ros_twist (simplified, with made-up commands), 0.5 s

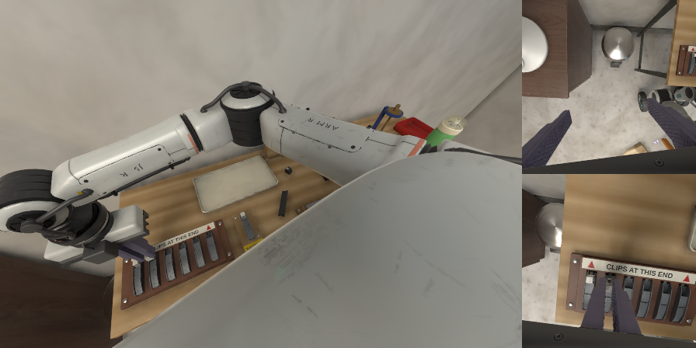R 378 124 862, 0 0 -100, -19 -98 0, 11. L 322 493 1125, 0 0 -100, 0 -100 0, 128. Base. Head -35 52. Camera 131 -43 1310, 50 -35 -79, -57 -82 0

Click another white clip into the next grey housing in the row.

right_twist: {linear: {x: 0.006, y: -0.006, z: -0.008}, angular: {x: 0.00, y: 0.00, z: 0.00}}
right_gripper: {position: 0.000}
left_twist: {linear: {x: 0.000, y: 0.000, z: 0.000}, angular: {x: 0.00, y: 0.00, z: 0.00}}
left_gripper: {position: 0.128}
cmd_vel: {linear: {x: 0.000, y: 0.000}, angular: {z: 0.000}}
head: {pan: 0.00, tilt: 0.00}
